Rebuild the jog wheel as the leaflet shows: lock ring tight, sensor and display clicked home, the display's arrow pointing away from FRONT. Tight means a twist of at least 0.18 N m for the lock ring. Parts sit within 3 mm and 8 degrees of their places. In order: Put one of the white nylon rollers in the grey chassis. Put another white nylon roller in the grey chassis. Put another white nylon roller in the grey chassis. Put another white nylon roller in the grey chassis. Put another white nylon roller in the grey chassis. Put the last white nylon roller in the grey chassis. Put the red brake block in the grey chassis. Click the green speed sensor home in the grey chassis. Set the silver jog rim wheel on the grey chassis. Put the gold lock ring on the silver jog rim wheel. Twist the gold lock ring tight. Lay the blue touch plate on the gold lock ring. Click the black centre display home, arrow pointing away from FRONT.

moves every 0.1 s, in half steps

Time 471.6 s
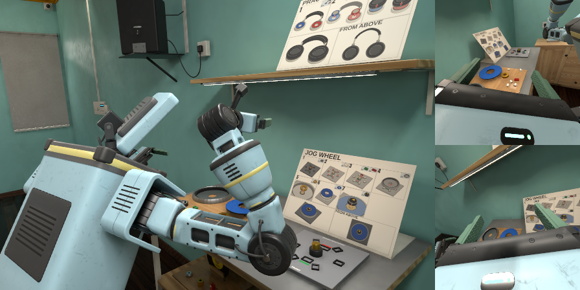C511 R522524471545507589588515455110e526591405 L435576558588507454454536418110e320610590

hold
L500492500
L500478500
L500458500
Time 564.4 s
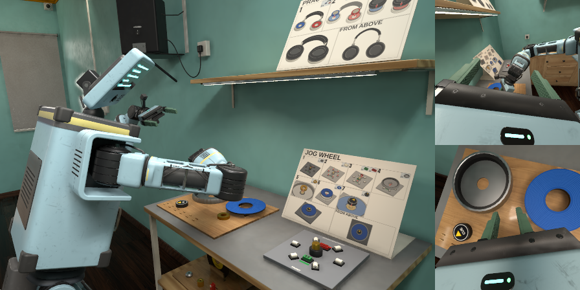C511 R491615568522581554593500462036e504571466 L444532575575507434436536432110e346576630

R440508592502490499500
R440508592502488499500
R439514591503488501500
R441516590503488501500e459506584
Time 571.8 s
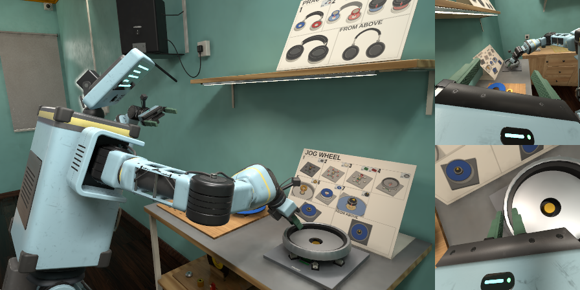C511 R561618481555580524539500408019e492560403 L444532575575507434436536432110e346576630

R501526497
R499526498
R499522498
R500514500
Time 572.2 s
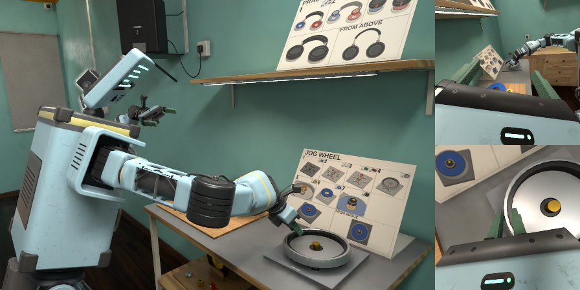C511 R561624481555580524539500408019e492561404 L444532575575507434436536432110e346576630

R500510500
hold
hold
hold
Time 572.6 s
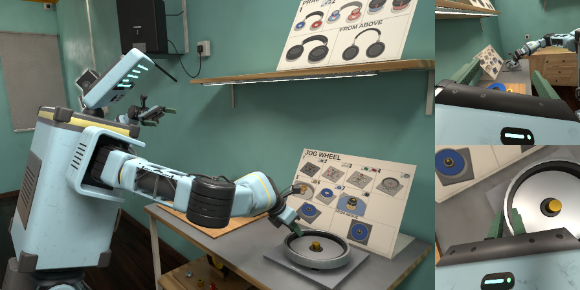C511 R561624481556580524539500408019e492562404 L444532575575507434436536432110e346576630

hold
R500504500501500502511
hold
hold
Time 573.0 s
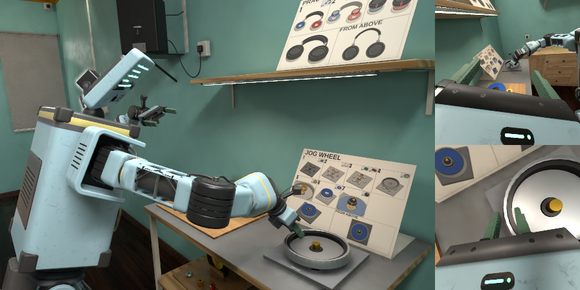C511 R561625481555580524539500408030e492562404 L444532575575507434436536432110e346576630

hold
R500496500
R500492500
R500482500
R500472500
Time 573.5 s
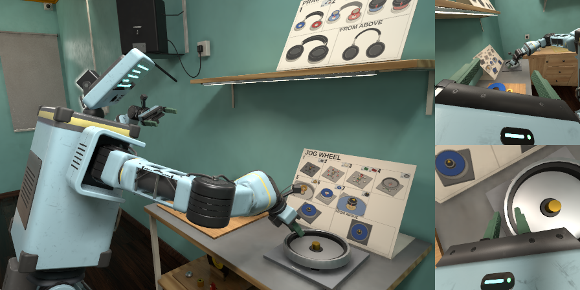C511 R561623481555580524539500408030e492561404 L444532575575507434436536432110e346576630

R493464504500498500500
R483462514498496501500
R468464532498494501500e505488504
R449470552500490500500e510492513
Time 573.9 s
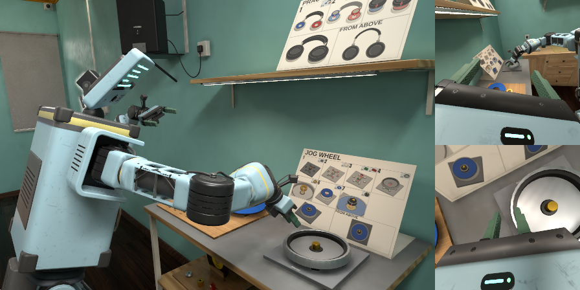C511 R558615484554580525542500409030e492559404 L444532575575507434436536432110e346576630

R435476563500486500540
R427484570498484501500
R425490574499484503500
R423498575499484503500
